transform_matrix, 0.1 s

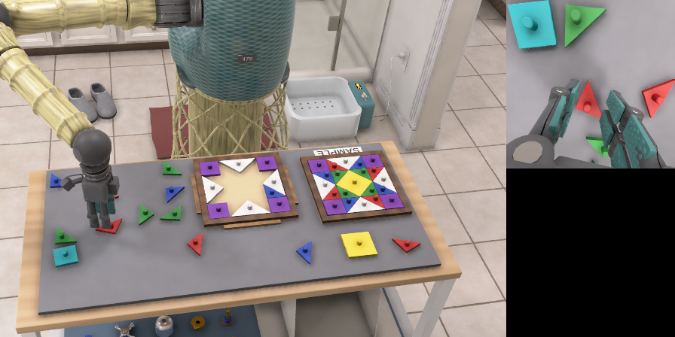R 661 -449 906, 0 0 -100, -97 24 0, 40. Base. Camera 1801 -341 2124, -71 17 -68, 18 98 6
matrix: -0.240 -0.971 -0.003 0.661 -0.971 0.240 -0.004 -0.449 0.004 0.002 -1.000 0.906; gripper: 0.040
base: 0.000 0.000 0.000

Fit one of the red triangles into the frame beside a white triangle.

matrix: -0.231 -0.973 0.006 0.660 -0.973 0.231 -0.003 -0.448 0.002 -0.007 -1.000 0.900; gripper: 0.030
